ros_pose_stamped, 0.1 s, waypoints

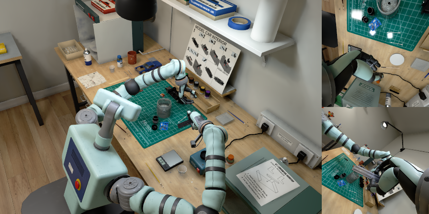R 510 -121 1086, 19 56 -80, 11 80 59, 9, tips 15 24 90, 15 53 92, 5 38 54. L 675 55 1020, 68 -51 -53, 60 -3 80, 16, tips 13 -25 105, 21 -53 105, 5 -53 105. Base. Camera -71 -731 1889, 43 62 -66, 84 -54 3
right_pose: {position: {x: 0.5098, y: -0.1205, z: 1.0859}, orientation: {x: 0.084, y: 0.946, z: 0.303, w: 0.074}}
right_gripper: {position: 0.0086}
right_thumb: {thumb_x: 0.0146, thumb_y: 0.0242, thumb_z: 0.0904}
right_index: {index_x: 0.0152, index_y: 0.0531, index_z: 0.0918}
right_middle: {middle_x: 0.0053, middle_y: 0.0376, middle_z: 0.0543}
left_pose: {position: {x: 0.6748, y: 0.0550, z: 1.0202}, orientation: {x: 0.703, y: 0.520, z: 0.140, w: 0.464}}
left_gripper: {position: 0.0156}
left_thumb: {thumb_x: 0.0127, thumb_y: -0.0250, thumb_z: 0.1046}
left_index: {index_x: 0.0206, index_y: -0.0531, index_z: 0.1054}
left_middle: {middle_x: 0.0052, middle_y: -0.0532, middle_z: 0.1050}
base: {forward: 0.0000, left: 0.0000, turn_left: 0.000}

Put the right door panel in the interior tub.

right_pose: {position: {x: 0.4708, y: -0.1072, z: 1.0509}, orientation: {x: 0.035, y: 0.927, z: 0.368, w: 0.065}}
right_gripper: {position: 0.0000}
right_thumb: {thumb_x: 0.0147, thumb_y: 0.0281, thumb_z: 0.0885}
right_index: {index_x: 0.0152, index_y: 0.0471, index_z: 0.0888}
right_middle: {middle_x: 0.0053, middle_y: 0.0379, middle_z: 0.0539}
left_pose: {position: {x: 0.6501, y: 0.0353, z: 1.0402}, orientation: {x: 0.657, y: 0.573, z: 0.098, w: 0.480}}
left_gripper: {position: 0.0154}
left_thumb: {thumb_x: 0.0120, thumb_y: -0.0261, thumb_z: 0.1046}
left_index: {index_x: 0.0205, index_y: -0.0535, index_z: 0.1054}
left_middle: {middle_x: 0.0052, middle_y: -0.0524, middle_z: 0.1050}
base: {forward: 0.0001, left: 0.0000, turn_left: -0.001}
